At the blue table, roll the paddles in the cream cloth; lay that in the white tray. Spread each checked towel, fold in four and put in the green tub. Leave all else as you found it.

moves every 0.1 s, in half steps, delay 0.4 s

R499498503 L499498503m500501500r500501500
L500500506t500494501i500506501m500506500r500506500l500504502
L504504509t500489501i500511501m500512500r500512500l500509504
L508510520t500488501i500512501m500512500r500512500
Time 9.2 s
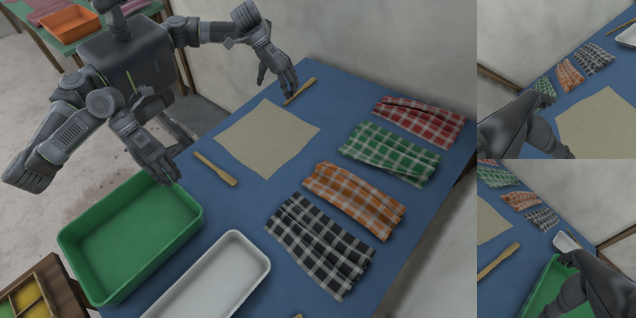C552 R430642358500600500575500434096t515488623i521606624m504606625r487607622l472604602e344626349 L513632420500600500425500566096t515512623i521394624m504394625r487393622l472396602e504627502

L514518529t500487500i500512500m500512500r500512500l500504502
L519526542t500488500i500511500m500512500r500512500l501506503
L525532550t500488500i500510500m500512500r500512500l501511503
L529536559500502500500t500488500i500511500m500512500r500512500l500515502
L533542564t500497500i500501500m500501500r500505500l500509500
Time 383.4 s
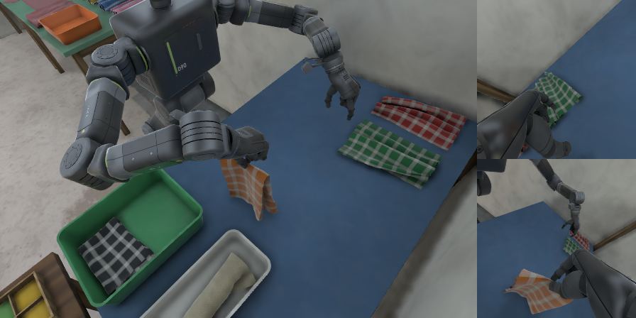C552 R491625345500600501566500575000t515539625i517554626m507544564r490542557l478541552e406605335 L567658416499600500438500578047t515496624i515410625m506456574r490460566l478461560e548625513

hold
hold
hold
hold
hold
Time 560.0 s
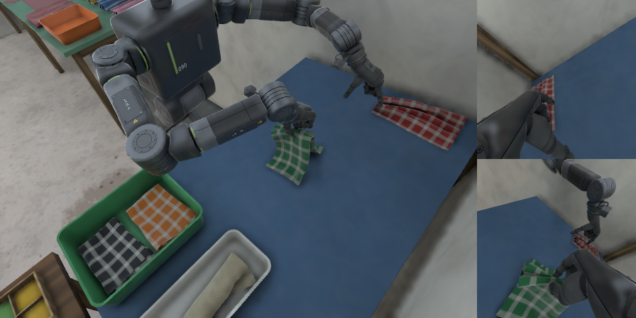C552 R526645389500600500567500574000t515537623i517557624m506545564r490542557l478541553e439607345 L589657426500600500415500552070t515511623i515396624m507457574r490460566l478461560e550618516

R503474507
R500486504
hold
hold
hold
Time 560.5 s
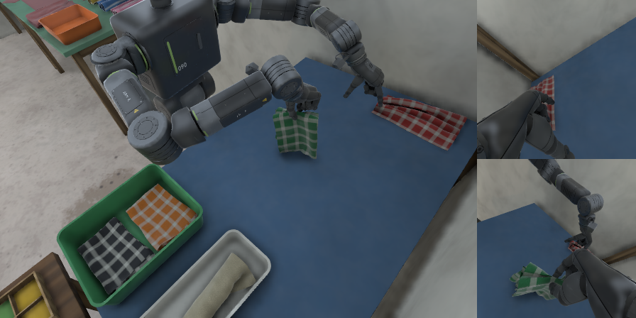C552 R528634392500600500566501575000t515537623i517557624m506545564r490542557l478541553e443601347 L589657426500600500415500552070t515511623i515396624m506457574r490460566l478461560e550617516

hold
hold
hold
hold
hold
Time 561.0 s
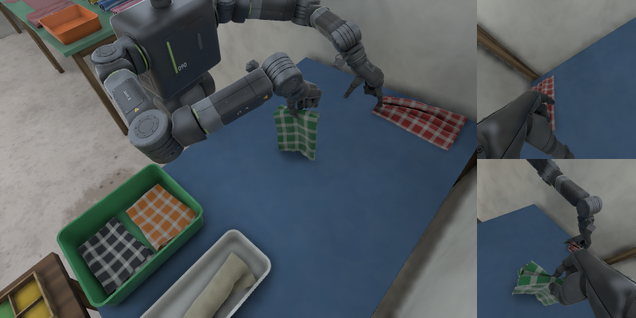C552 R528633393500600500566500575000t515537623i517557624m506545564r490542557l478541553e443600347 L589657426500600500415500552070t515511623i515396624m507457574r490460566l478461560e550617516

hold
hold
hold
hold
hold
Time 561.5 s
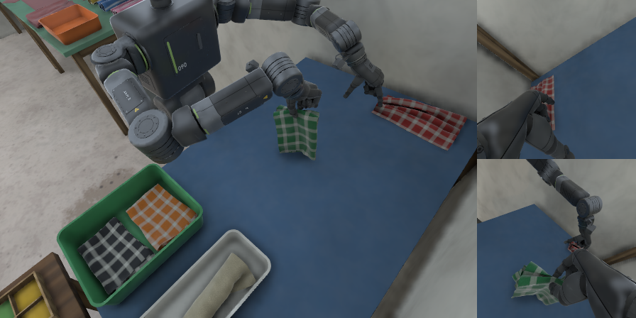C552 R528633392500600500566500575000t515538623i517557624m506545564r490542557l478541553e443600347 L589657426500600500415500552070t515511623i515396624m507457574r490460566l478461560e550617516

hold
hold
hold
hold
hold
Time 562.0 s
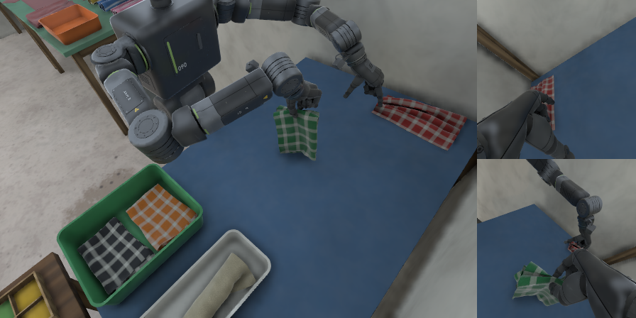C552 R528633392500600500566500575000t515538623i517557624m506545564r490542557l478541553e443600347 L589657426500600500415500552070t515511623i515396624m507457574r490460566l478461560e550617516

hold
hold
hold
hold
hold
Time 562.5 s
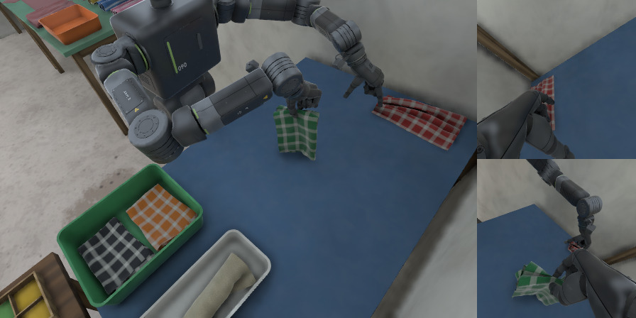C552 R528633392500600500566500575000t515538623i517557624m506545564r490542557l478541553e443600347 L589657426500600500415500552070t515511623i515396624m507457574r490460566l478461560e550617516

hold
hold
hold
hold
hold
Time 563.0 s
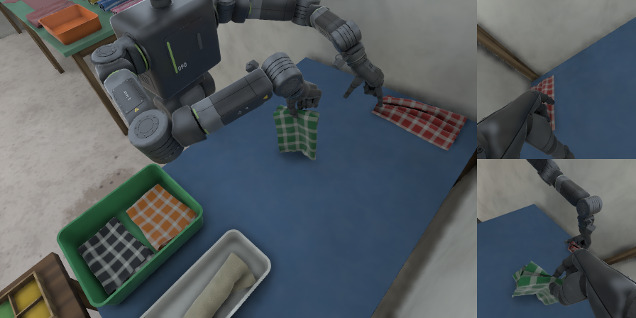C552 R528633392500600500566500575000t515538623i517557624m506545564r490542557l478541553e443600347 L589657426500600500415500552070t515511623i515396624m507457574r490460566l478461560e550617516

hold
hold
hold
hold
hold
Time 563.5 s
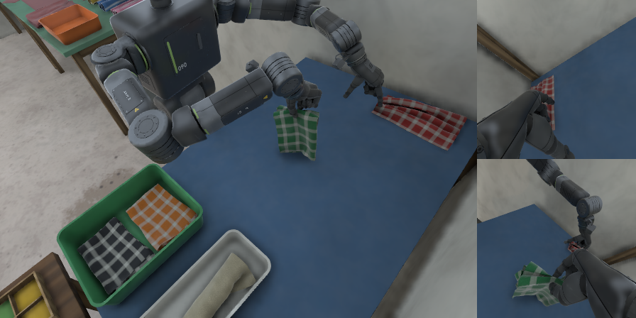C552 R528633392500600500566500575000t515538623i517557624m506545564r490542557l478541553e443600347 L589657426500600500415500552070t515511623i515396624m507457574r490460566l478461560e550617516

hold
hold
hold
hold
hold
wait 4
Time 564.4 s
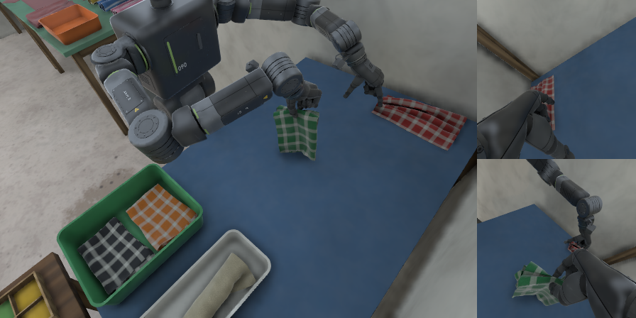C552 R528633392500600500566500575000t515538623i517557624m506545564r490542557l478541553e443600347 L589657426500600500415500552070t515511623i515396624m507457574r490460566l478461560e550617516

R495504498
R493512494
R491522489502500499500
R490526487
R487528484503500497500
R484528483
R477524477503500497500
R474518474503500497500
R469514467505500496500
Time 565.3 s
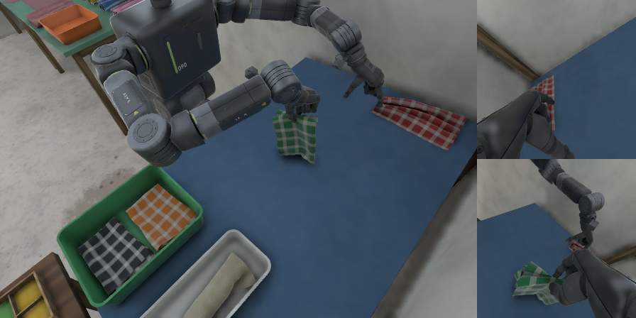C552 R527638390500600500566500575000t515538623i517557624m506545564r490542557l478541553e440604346 L589657426500600500415500552070t515511623i515396624m507457574r490460566l478461560e550617516

R465512463507500495500
R461514458508500494500e446518479
R458518457508500492500e444518480
R458524455508500492500e441522483
R458530457510500492500
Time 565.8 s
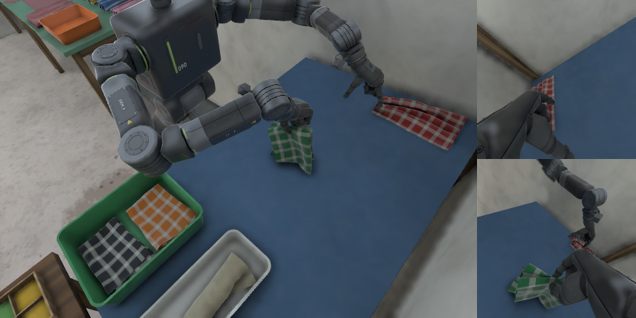C552 R522643384503600503566495575000t515538623i517557624m506545564r490542557l478541553e431609342 L589657426500600500415500552070t515511623i515396624m507457574r490460566l478461560e550617516

R459538454510500494500
R457546453510500494500
R456548451510500492500
R456550451510500492500
R459548454510500492500
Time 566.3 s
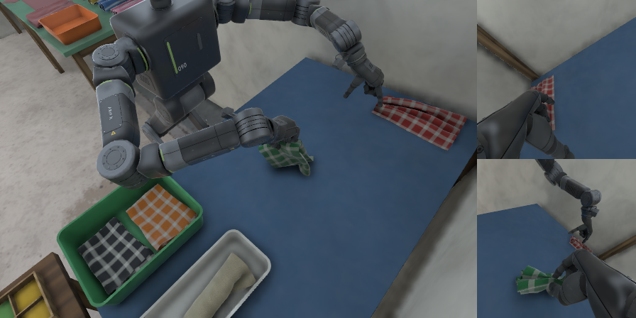C552 R512649374510599510566486574000t515538623i517557624m506545564r490542557l478541553e417615338 L589656426500600500415500552070t515511623i515396624m507457574r490460566l478461560e550617516

R460546456510500492500
R461546458511500489500
R461544458511500489500e461522505
R465540463511500491500
R468532465510500492500
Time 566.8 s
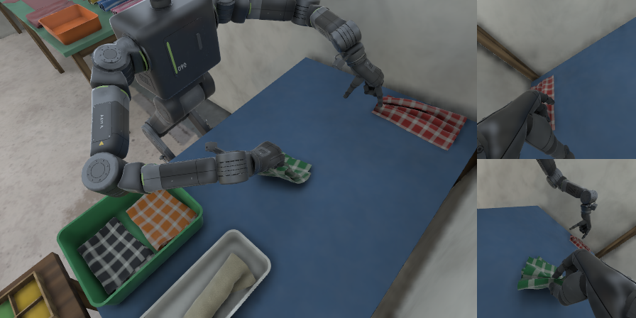C552 R503661363516597518564475572000t515538623i517557624m506545564r490542557l478541553e404624339 L589657426500600500415500552070t515511623i515396624m507457574r490460566l478461560e550617516

R472526468507500495500
R471522471505500496500
R474518474505500496500
R477516477505498496500
R483512481503500497500
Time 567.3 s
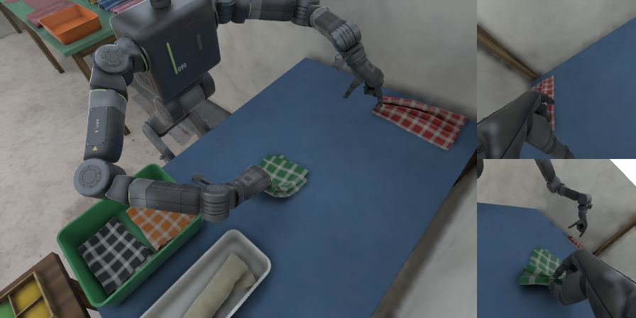C552 R494671354524593527562464570000t515538623i517557624m506545564r490542557l478541553e396629340 L589657426500600500415500552070t515511623i515396624m507457574r490460566l478461560e550618516

R488506488
R491502495
hold
R498498501
hold
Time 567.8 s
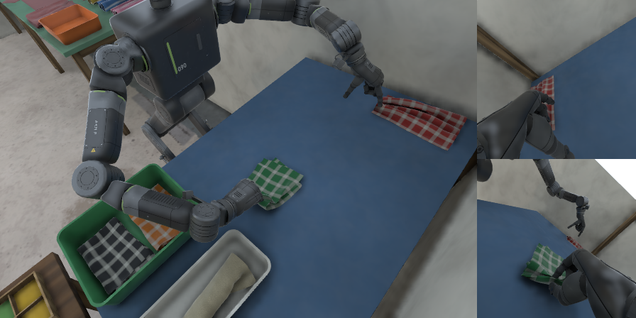C552 R489676348527592530561460568000t515538623i517557624m506545564r490542557l478541553e393631341 L589657426500600500415500552070t515511623i515396624m507457574r490460566l478461560e550618516

hold
hold
hold
R501498502
hold
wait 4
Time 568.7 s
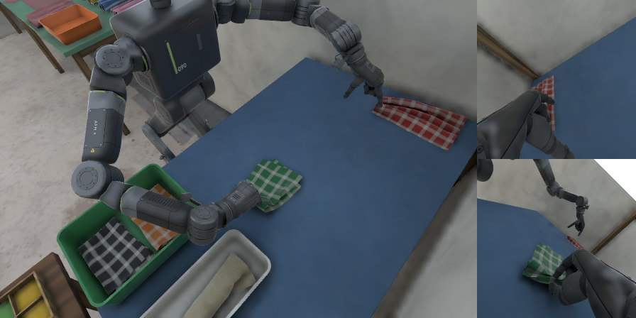C552 R489676347527592530561460568000t515538623i517557624m506545564r490542557l478541553e393631341 L589657426500600500415500552070t515511623i515396624m507457574r490460566l478461560e550618516

Rt500497501i499502501m500500502r500500501l501500501
R499496503t500488502i499512502r500499502l500500502
Rt500481501i499518501m500499505r500498506l501497504
R498494501498500501500t500484500i499516500m500499508r500499504l500499503
Rt500490500
R498494501497500503500t500496500m500500504r500500502l500500502
R499492503495500504500l501499503
R499488503493500505500r500500502
